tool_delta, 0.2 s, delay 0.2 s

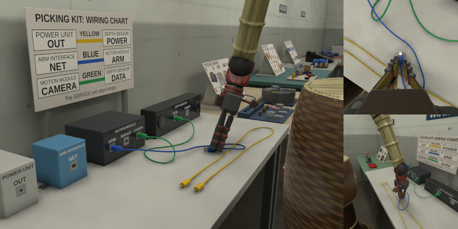R 154 378 1048, -27 96 -11, -4 11 99, 13. Base. Camera 405, 0 25 97, 100 -1 0

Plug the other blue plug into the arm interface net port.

R505498485500500500487 B500500500
